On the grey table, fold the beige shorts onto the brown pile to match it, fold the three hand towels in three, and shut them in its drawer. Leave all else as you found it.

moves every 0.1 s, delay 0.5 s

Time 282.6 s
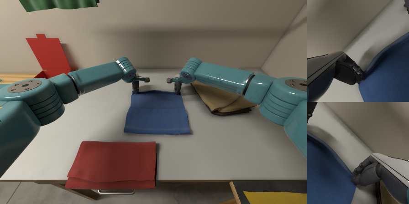C545 R533609382500600503499497600000t516537625i522552626m507552625e580550301 L475610383500600503500503400000t515464625i521448626m502451624e428552302 E500545

Lm503510495
hold
hold
hold
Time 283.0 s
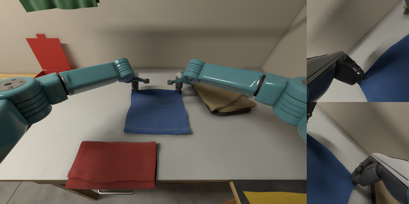C545 R533606380500599511499489599000t516537625i522552626m507552626e585549300 L475606382500599511500511401000t515464625i521448626m502450624e423551301 E500545

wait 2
R500496497501500500500 L500497498501500500500
R500492494502500500500 L500493495502500500500
R500489492504500500500 L500489492504500500500
R500487489505500500500 L500487490505500500500
R500485486506500500500 L499486487506500500500
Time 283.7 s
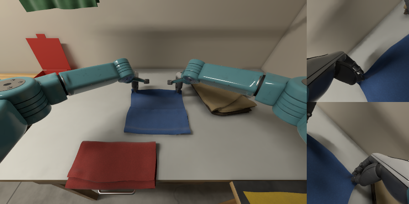C545 R533606380500599511499489599000t516537625i522552626m507552626e585549300 L475606382500599511500511401000t515464625i521448626m502451625e423551301 E500545

R500484484506500501500e515493494 L499484484506500500500
R500486482507500500500e515493493 L500485482506500500500
R500487481507500500500 L500487481507500500500
R500488480507500500500 L500489480507500500500e486496495
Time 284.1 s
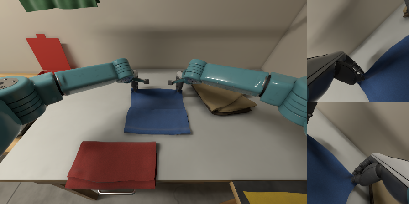C545 R533601377500599516499484599000t516537625i522552626m508552626e589548298 L476601379500599516500516401000t515464625i521448626m502451625e419550300 E500545

R500489479507500500500 L500490479507500500500e487496495
R500491477507500500500 L500489478507500500500
R500492476507500500500 L500491477507500500500
R500493476507501500500 L500493476507500500500m503511494
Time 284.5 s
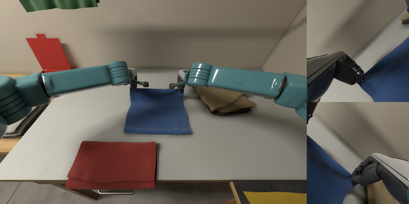C545 R533595370500596526499474596000t516537625i522552626m508552626e596546295 L475595372500596526500526404000t515464625i521448626m502451625e412548298 E500545

R500494476507501500500 L500495476507500500500
R500497477507500500500e507502495 L500497476507500500500
R500501477506500499500 L500501477507500500500e496504497
R500506478506500499500 L500506478506500500500e497506498
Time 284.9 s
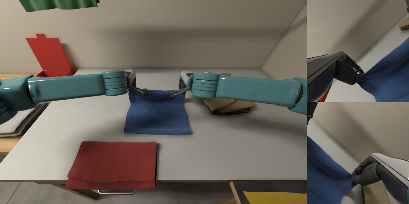C545 R533590359499592538500462592000t516538625i522553626m508552626e601546292 L475590361500592538500538408000t515464625i521448626m502450625e407548296 E500545

R500510478506500500500 L500509478506500500500e499509498
R500512478506500500500 L500512478505500500500
R500514478505500500500 L500513478505500500500
R500515478505500500500 L500515478505500500500
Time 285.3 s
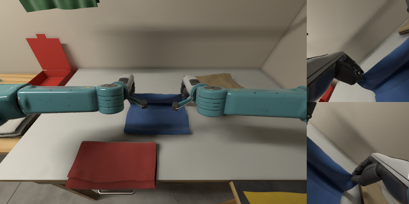C545 R533589351500588547500453588000t516538625i522553626m508552626e604548290 L475589353500588547500547412000t515463625i521448626m505450625e403550294 E500545

R500514479505500500500 L501514479505500500500
R500514480505500499500e497513498 L501514480505500501500e505513499
R500513480504500500500e496512499 L500514480504500501500e505512499
R500513482504500500500e497513499 L500513482504500500500e504512498
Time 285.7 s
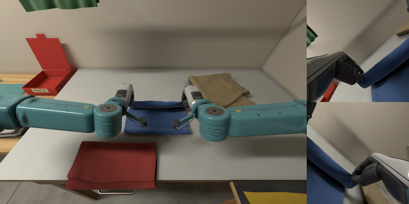C545 R533594340499584555500445584000t516538625i522553626m508552626e606554288 L475594342500584555500555416000t515463625i521448626m505450625e403555293 E500545

R500513484503500500500 L500513484503499500500
R500510487503500500500 L500511486503499500500
R500509489 L500509489502500500500
R500507492501500500500 L500507492
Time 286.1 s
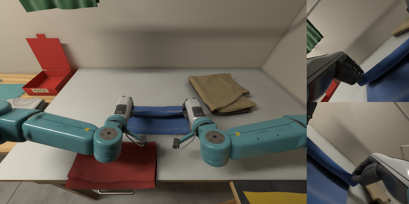C545 R533599332499579561500439579000t516538625i522553626m508552626e605559287 L476599333500580561500561420000t515463625i521448626m505450625e404560292 E500545

R500505494501500499500 L500505494501500500500
R500503497 L500503497
hold
hold
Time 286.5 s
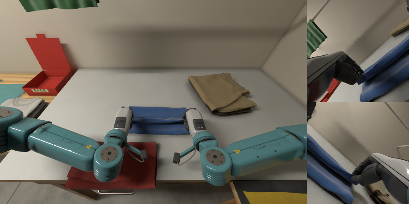C545 R533603327499577563500437577000t516538625i522553626m508552626e604565286 L476603329500577563500563423000t515463625i521448626m505450625e405566291 E500545

hold
R498500499499500500500t503532484i497479489m497490494 L501500499498500500500t504468484i497522489m500508495
R497499499497500500500t501513494i499498498m497502498 L502499498496500500500t502487494i499504497m499495499
R498499500495500501500t499489499i499516500m498514499 L502499499496500500500t500510499i500484500m499480501
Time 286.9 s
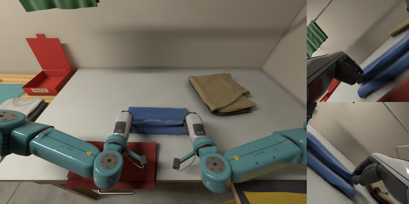C545 R533605325500577564499436577000t516538625i522553626m508552626e604566285 L476605327500577564500564423000t515463625i521448626m505450625e406567290 E500545

R499498502495500501500t499480500i499521500m500519500 L501498502495500500500t500518500i499479500m500478501
R500498502493500500500t500477500i499523499m500517500 L501498502493500500500t500522500i499479499m501480500
R500498502490500500500t500486500i500512499m500513500e502488503 L500498501490500500500t500514500i500486499m501490499e497490502
R500498501489500500500t500495500i500504500m500506500 L500498501489500500500t500505500i500495499
R500498501489500500500i500499500 L500498501489500500500
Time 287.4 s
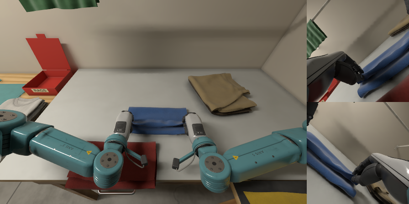C545 R532605325500579562499438579001t516538624i522554626m504555625e603566286 L476605326500579561500561421002t515463624i522447626m504446625e406567291 E500545

R500498501488500500500t500501500 L500498501489500500500i500500501
R500499502488500500500t500501500 L500498502489500500500
R500499502489500500500 L500499502489500500500
R501500502489500500500 L500500502488500500500e498490502
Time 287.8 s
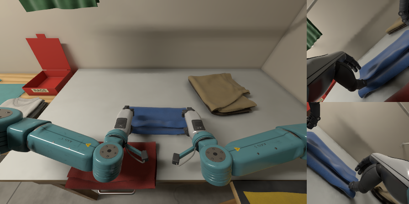C545 R532604325499586552500448586043t515518624i521576625m504574625e604562287 L476604327500586552501552414043t515482624i521425625m504425625e405563291 E500545

R501500502489500500500 L500500502488500500500
R500500502489500500500 L500500502489500500500
R500501502488500500500 L500501502488500500500
R500502502487500500500e499489503 L499502503487500500500
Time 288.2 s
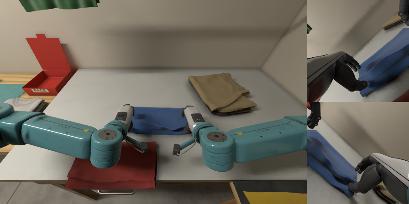C545 R532604325499593536500464593042t515518624i521575625m504576625e605558287 L476604327500593537501537407043t515482624i521424626m505424625e404561292 E500545

R500502503486500500500 L500502502486500500500
R500502502486500500500 L500502502486500500500
R500502501486500500500 L500503501486500500500
R500502500487500500500 L500503500487500500500
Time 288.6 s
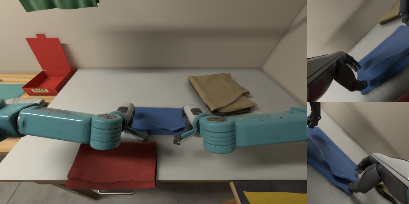C545 R532604325500598520500480598042t515518624i521575625m504576625e606555288 L476604327500598520501520402043t515482624i521424626m505424625e403557292 E500545

R500501496492500500500 L500501496492500500500
R500500492497500500500 L500499492e499496500
R500499489499500500500 L500499489
R500499489 L500499489500500500500
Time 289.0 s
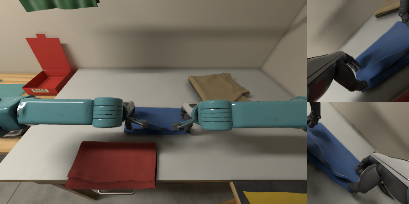C545 R532606325500600500500500600042t515518624i521575625m504576625e605551289 L476605327500600499501499400043t515482624i521424626m505424625e403556293 E500545

R500500489 L500501489499500500500
R500500490 L500500490
R500500489 L500500489
R500500489499500500500 L500499489
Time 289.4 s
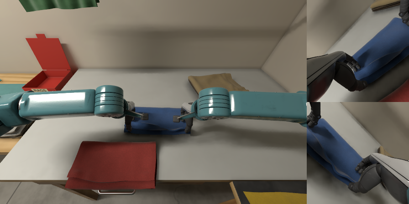C545 R532606323500599489500511599042t515518624i521575625m504576625e605551289 L476606324500599490501490401043t515482624i521424626m505424625e404555293 E500545

R500500489 L500499489
R500499489 L500499490499500500500
R500499489 L500500490
R500498490 L500498490
